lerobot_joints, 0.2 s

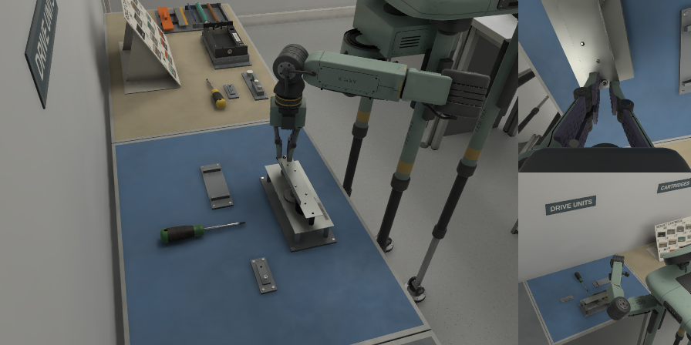R joints -102 109 71 135 63 90 71, 498 152 103, 0 0 -100, 96 -29 0, 13. Torso joints 590. Base. Camera 831 999 814, -23 -72 -66, -96 28 2
{"j1.pos": -102.1, "j2.pos": 109.0, "j3.pos": 70.9, "j4.pos": 134.7, "j5.pos": 63.3, "j6.pos": 89.6, "j7.pos": 71.4, "grip.pos": 11, "t1.pos": 589.9, "forward.pos": 0.0, "left.pos": 0.0, "turn_left.pos": 0.0}

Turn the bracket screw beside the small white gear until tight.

{"j1.pos": -101.6, "j2.pos": 109.6, "j3.pos": 71.4, "j4.pos": 134.1, "j5.pos": 63.2, "j6.pos": 89.1, "j7.pos": 42.6, "grip.pos": 11, "t1.pos": 589.7, "forward.pos": -0.1, "left.pos": 0.1, "turn_left.pos": 0.0}
